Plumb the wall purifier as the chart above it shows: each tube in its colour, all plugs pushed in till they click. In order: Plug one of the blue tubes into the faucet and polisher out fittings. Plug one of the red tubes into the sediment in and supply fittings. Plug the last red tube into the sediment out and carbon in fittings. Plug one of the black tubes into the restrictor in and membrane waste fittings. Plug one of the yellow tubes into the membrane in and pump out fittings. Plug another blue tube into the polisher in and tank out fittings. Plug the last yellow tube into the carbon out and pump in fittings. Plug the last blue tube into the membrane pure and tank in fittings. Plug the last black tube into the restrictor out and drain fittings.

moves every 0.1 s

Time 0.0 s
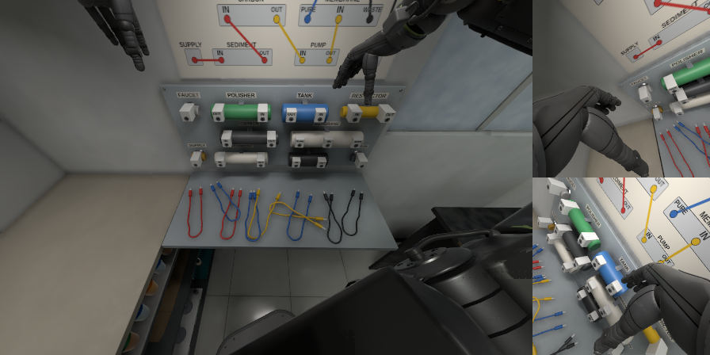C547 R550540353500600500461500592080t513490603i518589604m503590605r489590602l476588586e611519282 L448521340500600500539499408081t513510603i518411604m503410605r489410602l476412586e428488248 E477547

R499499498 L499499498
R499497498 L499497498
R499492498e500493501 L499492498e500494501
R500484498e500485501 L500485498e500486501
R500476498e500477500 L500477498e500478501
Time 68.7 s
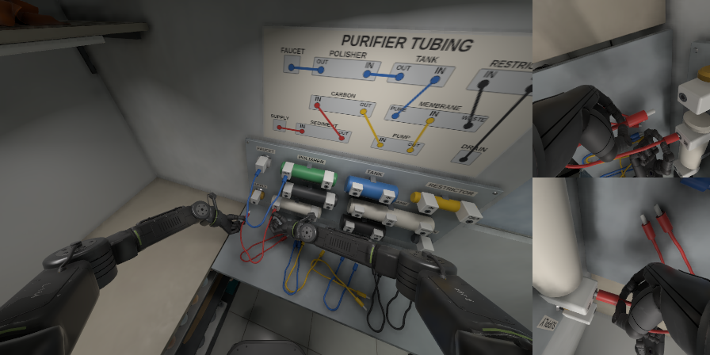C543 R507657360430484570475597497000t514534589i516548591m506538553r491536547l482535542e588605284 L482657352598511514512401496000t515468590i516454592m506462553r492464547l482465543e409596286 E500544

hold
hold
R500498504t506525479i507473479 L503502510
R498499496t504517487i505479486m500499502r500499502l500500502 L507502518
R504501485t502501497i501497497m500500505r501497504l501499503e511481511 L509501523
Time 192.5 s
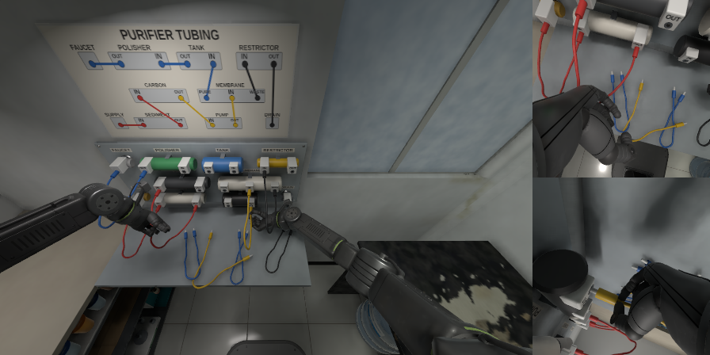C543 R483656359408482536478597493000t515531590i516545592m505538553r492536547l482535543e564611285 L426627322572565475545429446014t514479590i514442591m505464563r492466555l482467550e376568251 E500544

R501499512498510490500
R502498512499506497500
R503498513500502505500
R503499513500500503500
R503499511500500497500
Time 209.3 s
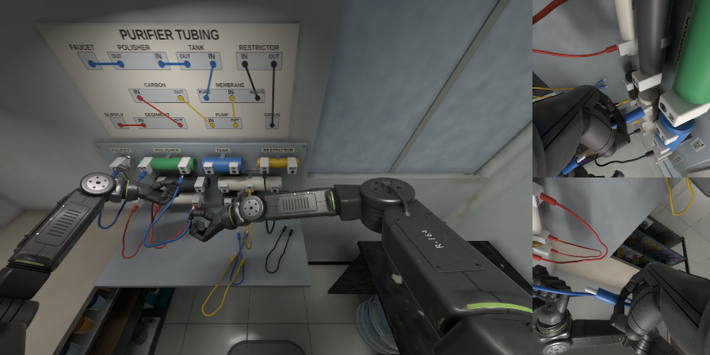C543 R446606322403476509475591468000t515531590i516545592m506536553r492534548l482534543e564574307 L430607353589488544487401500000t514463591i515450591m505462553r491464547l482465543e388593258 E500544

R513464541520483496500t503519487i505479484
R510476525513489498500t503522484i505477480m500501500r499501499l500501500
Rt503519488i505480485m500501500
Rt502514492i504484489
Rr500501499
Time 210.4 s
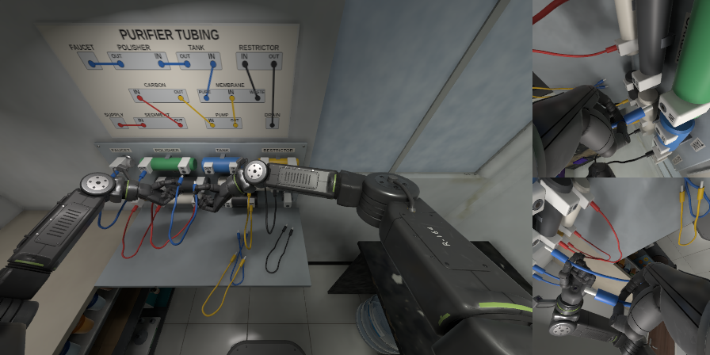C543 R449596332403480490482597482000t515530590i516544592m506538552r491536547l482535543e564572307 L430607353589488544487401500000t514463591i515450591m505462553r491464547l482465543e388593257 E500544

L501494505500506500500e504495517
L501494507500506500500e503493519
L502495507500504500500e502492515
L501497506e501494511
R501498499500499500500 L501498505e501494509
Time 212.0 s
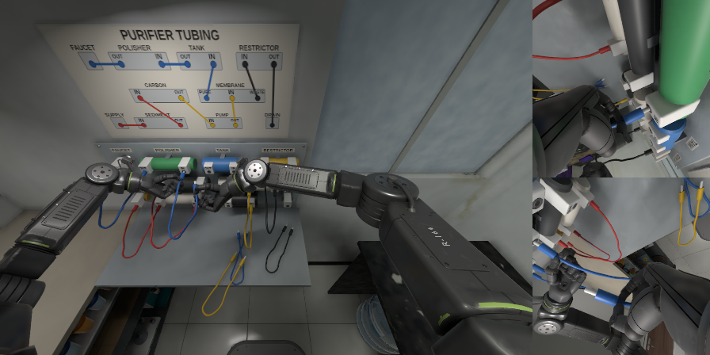C543 R449596332403480489482597482000t515530590i516544592m506538553r491536547l482535543e563572308 L430605359591490539488401503000t514463591i515449591m505462553r491464547l482465543e388589265 E500544

L501497512494497510500i507528477
L501498512496497510500
L500498512499498503500
L500499514500499495500
L500499514500500498500
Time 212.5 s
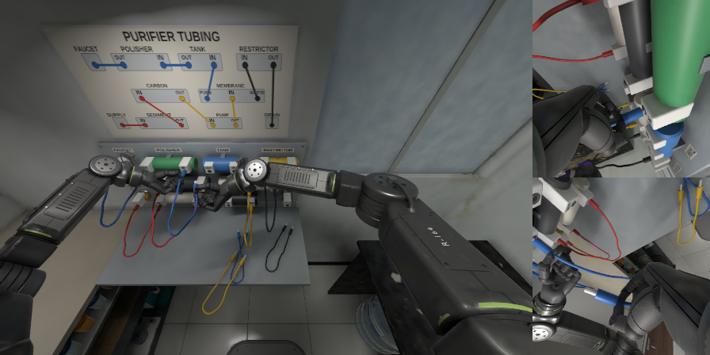C543 R449596333403480489482597483000t515530590i516544592m506538553r491536547l482535543e563572310 L430605363591496542493401507000t514461590i515448590m505462553r491464547l482465543e388585271 E500544

L501500515500500504500i507529478
L501502515500500502500
L500503516500499495500t507476476
L500503516501499492500i507530479
L501502512
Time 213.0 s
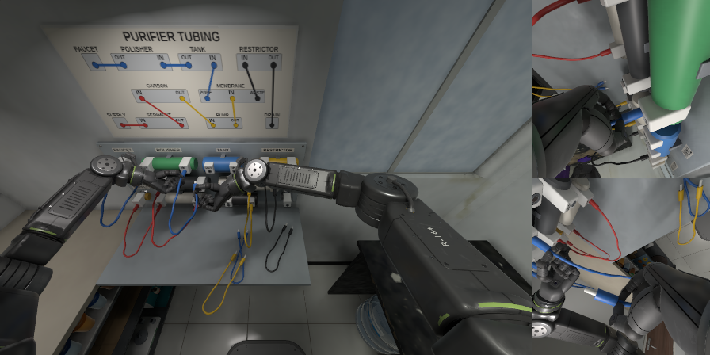C543 R449596333403480489482597483000t515530590i516544592m506538553r491536547l482535543e563572310 L430605364591495542491401508000t513460589i515447590m505462553r491464547l482465543e389586273 E500544

hold
hold
L501501512500500500500
hold
hold
hold
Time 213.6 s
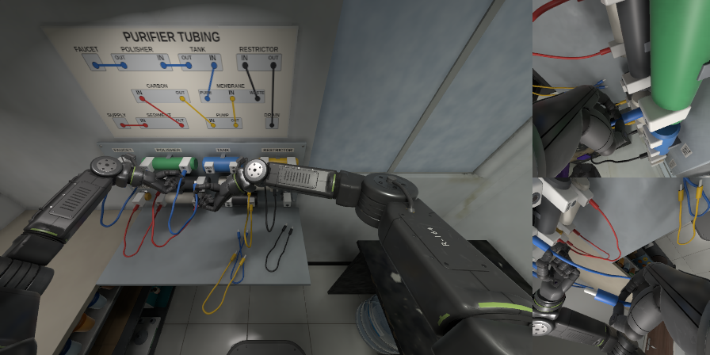C543 R449596334403480489482597483000t515530590i516544592m506538553r491536547l482535543e563572310 L430605364591493542489401508000t513460589i515447590m505462553r491464547l482465543e390586273 E500544

R495512506500509501500 L501500505t506480480i506528482m500500501r500500501
R491522510500518502500 L499500499t503492492i503517493m500501504r500501503l501502502
R491528522500527502500 L489501492t501512500i500501500m500501507r501502507l500501504
R494525534499530501500t502518490i504482487 L479501484t500518502i499494502m500499506r500501504l500501504
R499517539499527500500t503520487i505480484 L473500468503499499500t501519501i499492501m500500505r500500503l500501503
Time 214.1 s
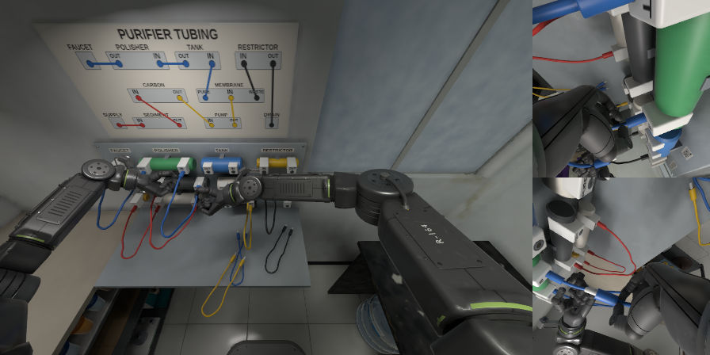C544 R446604340404478517476596488000t515530590i516544592m506538553r491536547l482535543e561570307 L426606358590493542489401507007t514473591i515445591m505463559r492466552l482466547e387585265 E500544

R502509537500521499500t503523484i505478481 L476499451507497498500t500512501m500500502r500500502l500500502
R503502530500513498500t504525482i506476478 L486496440512495496500t500503499i500498500m500501502e468474433
R504500524500507499500t504528477i507474473 L498493438516493495500r500500502l500500501e468452432
R503500516 L506494447513495497500l500500501e476446450
R503500510t504525481i507475477m500500499 L509496458507498500500r500500501e484444469
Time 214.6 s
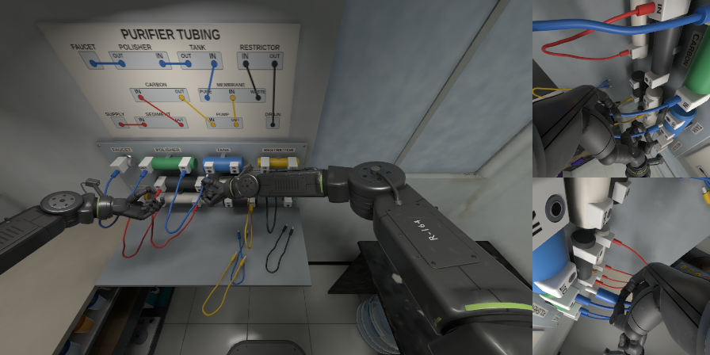C543 R447606352407480531476597491000t515532589i516545591m506538553r491536547l482535543e557567310 L421604338586481547484402490015t514480590i514441591m505464562r492466555l481466549e375572242 E500544

Rt503521486i505477482m500500498r500501499l500501499 L513498468502503501500e493470482
Rt502517490i504480487r500501498 L511499471499505502500l501501501e500504479
Rt502513493i504483490r500501499 L508500470497505503500e502517473
Rt502514492 L507500467494506505500
Ri504484488m500500501r500500501l500499501 L509499468492508507500
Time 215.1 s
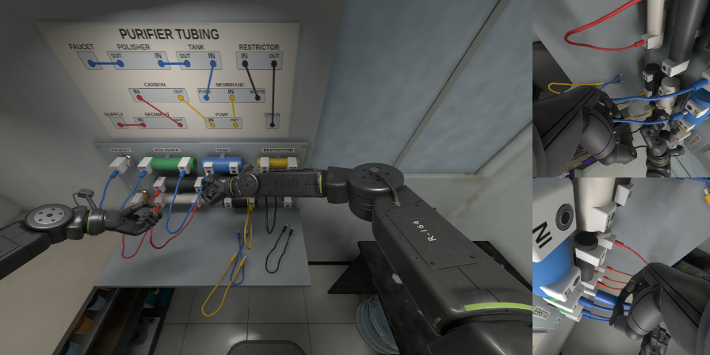C543 R447606353407480531476597491000t515530591i516544592m506538551r492537546l481536542e557567309 L425604325589487543488401494014t514480590i514441591m505464562r492466555l482467550e374569232 E500544

Rt502515491 L509498477493507505500
hold
Rm500500501
hold
hold
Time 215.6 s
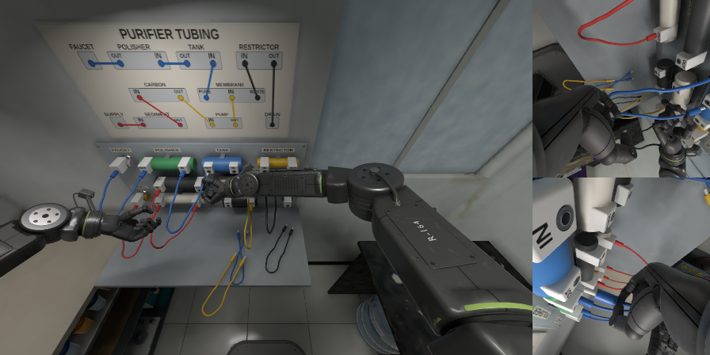C543 R447606353407480531476597491000t515530590i516544592m506538552r492537547l481535543e556567309 L427604321592492539491400500014t514480590i514441591m505464562r492466555l482467550e374568230 E500544

hold
hold
hold
R502499499 L502498498
hold
R502498498 L502499498
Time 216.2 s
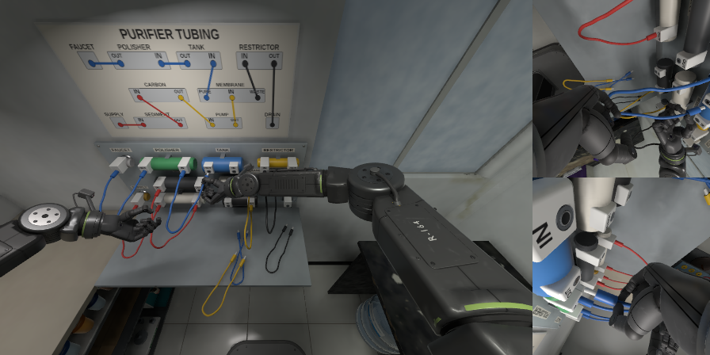C543 R447606353407480531476597491000t515530590i516544592m506538552r492537547l481535543e557567309 L427604321592492539491400500014t514480590i514441591m505464562r492466555l482467550e374568230 E500544

hold
hold
hold
R500500502496501499500
R500500505492501499500
R499500507491501499500
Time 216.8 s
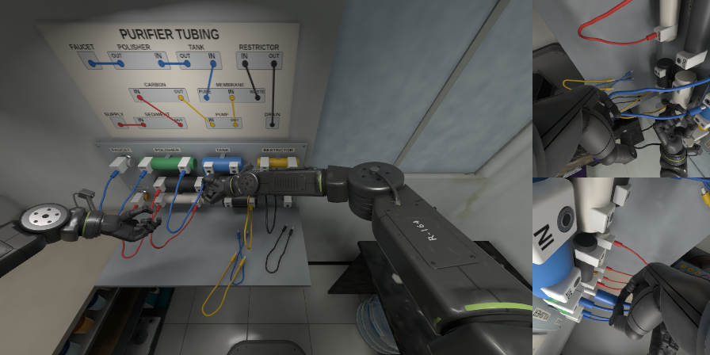C543 R447606354407481532477596488000t515530590i516544592m506538552r492537547l481535543e556567309 L427604321592492539491400500014t514480590i514441591m505464562r492466555l482467550e374568230 E500544

R500499507492501499500
R500499506
R501499506
R501499505
R501499505
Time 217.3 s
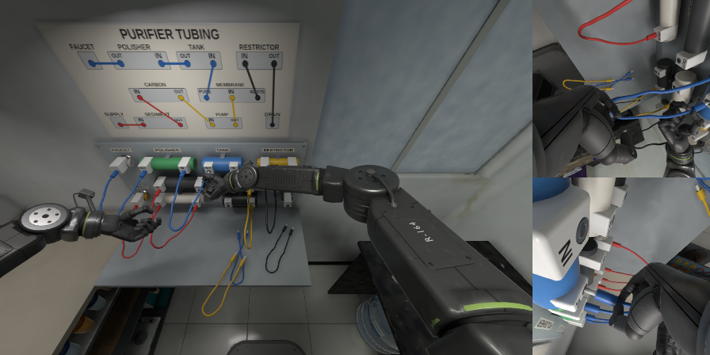C543 R447606357407485534477596481000t515530590i516544592m506538552r492537547l481535543e554568309 L427604321592492539491400500014t514480590i514441591m505464562r492466555l482467550e374568230 E500544

R501499503
hold
Rt502517490i504483487
Rt503520488i505481485
Rt503522485i505479482
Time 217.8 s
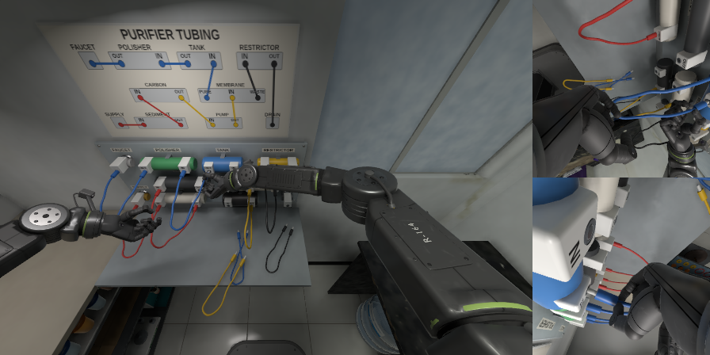C543 R447606358407485534477596482000t515530590i516544592m506538552r492537547l481535543e554569309 L427604321592492539491400500014t514480590i514441591m505464562r492466555l482467550e374568230 E500544

Rt504524483i506477479
Rt504526480i507475476
Rt505528477i508474473
hold
hold
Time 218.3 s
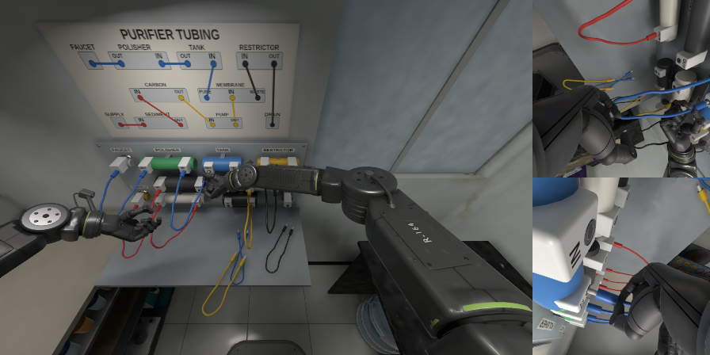C543 R447606358407485534477596482000t515531590i516545591m506538552r492537547l481535543e554569309 L427604321592492539491400500014t514480590i514441591m505464562r492466555l482467550e374568230 E500544

hold
hold
R504500501500502500500
R506501502499503499500
R506500504499504497500
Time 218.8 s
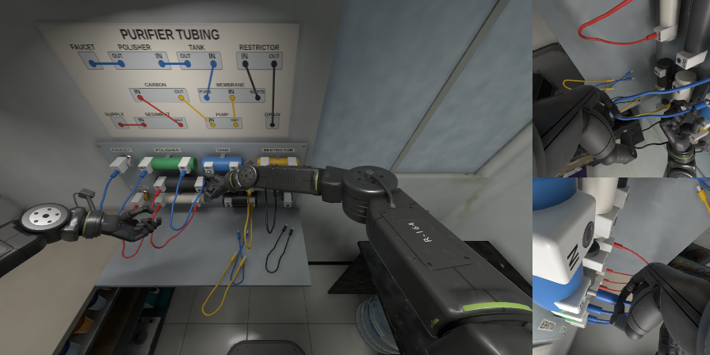C543 R447606358408485535477596482000t515532589i516545591m506538552r492537547l481535543e554568309 L427604321592492539491400500014t514480590i514441591m505464562r492466555l482467550e374568230 E500544

R504500508499505493500
R503499510499507490500
R503499513499508489500
R502499513499505497500
R504498515500502505500i508472474
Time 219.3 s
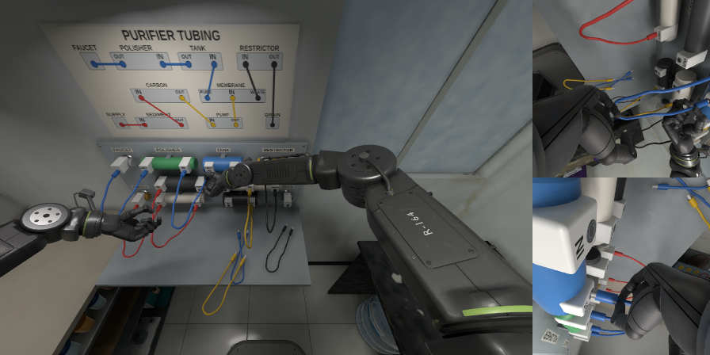C543 R447607361410495542486597482000t515533589i516546591m506538552r492537547l481535543e549558312 L427604322592492539491400500014t514480590i514441591m505464562r492466555l482467550e374568232 E500544

R505499516500500503500t505525479
R506501516500500497500
R505501516500500499500
R504502515500501505500
R504502515500501507500
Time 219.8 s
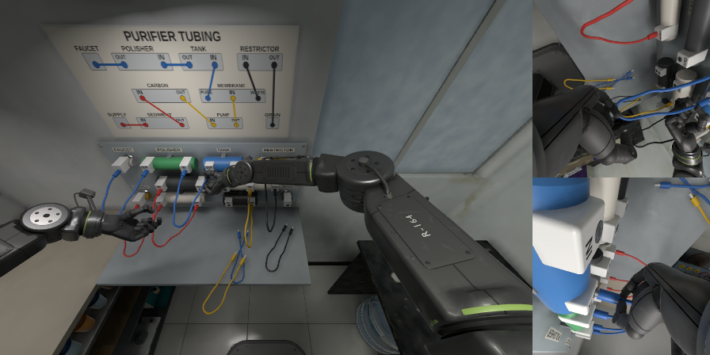C543 R447606363409493542484597482000t513534588i516547591m506538553r492537547l481535543e550562312 L427604322592492539491400499014t514480590i514441591m505464562r492466555l482467550e374568233 E500544

Rt506524480 L502501505
R505502514500501503500
hold
hold
hold
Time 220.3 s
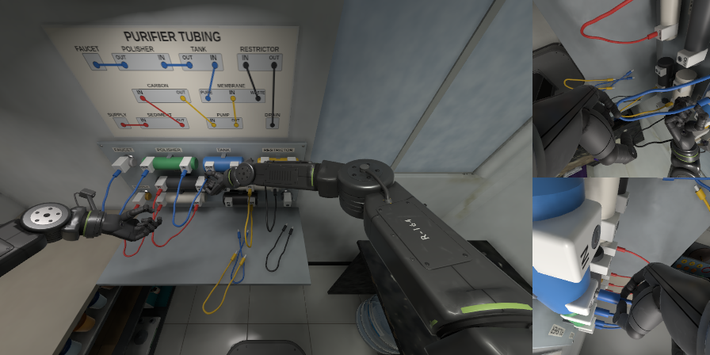C543 R447606363410488542479596481000t513535588i516547591m506538553r492537547l481535543e551565312 L427604322592492539491400499014t514480590i514441591m505464562r492466555l482467550e374568234 E500544

R506501509500500495500
R507500506500500491500
R507499508500500495500
R506498510500501503500
R506498512500501501500
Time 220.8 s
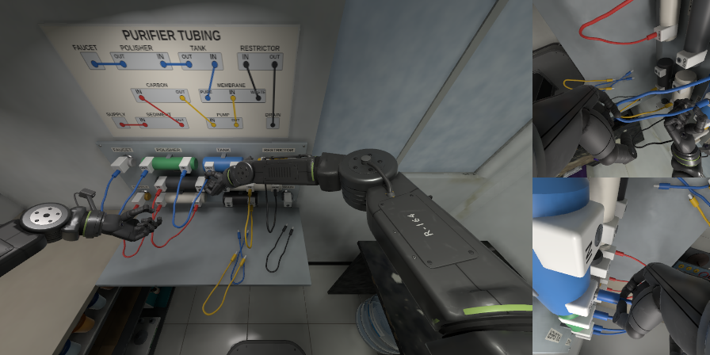C543 R448606362409493542484597481000t513535588i515548591m506538553r492537547l481535543e551560312 L427604322592492539491400500014t514480590i514441591m505464562r492466555l482467550e374568232 E500544

R506498513500501496500
R505500514501501499500
R504501514501501505500
R504502512500501508500
hold
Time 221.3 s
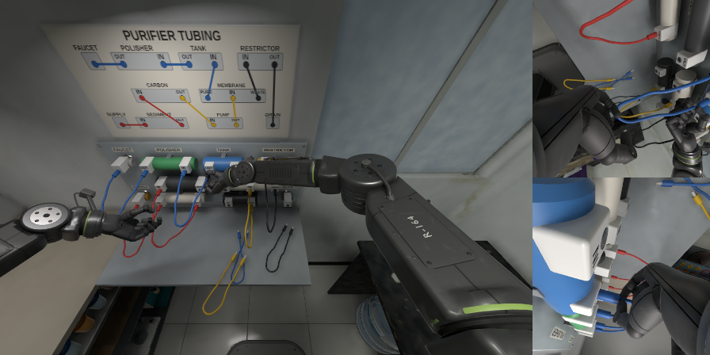C543 R448606363410491542481596481000t513535589i515548591m506538553r492537547l481535543e552563312 L427604322592492539491400500014t514480590i514441591m505464562r492466555l482467550e374568232 E500544

hold
hold
hold
hold
R503501504t506520483i507473479m500500501r500499500
R504500498t503508493i503485491m500499504r500499501l500500501
